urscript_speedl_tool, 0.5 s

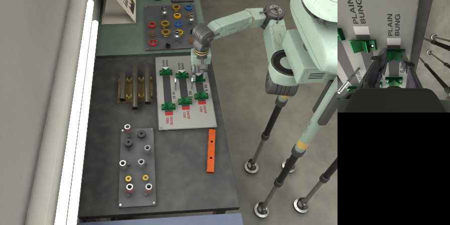R 135 1132 1066, 0 100 0, 100 0 5, 34. Base. Camera 1165, -1 80 60, 100 1 0

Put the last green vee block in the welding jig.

speedl(in_tool([0.000, 0.000, -0.007, 0.00, 0.00, 0.00]), a=5)
rq_move(152)
set_base([0.000, 0.000, 0.000])
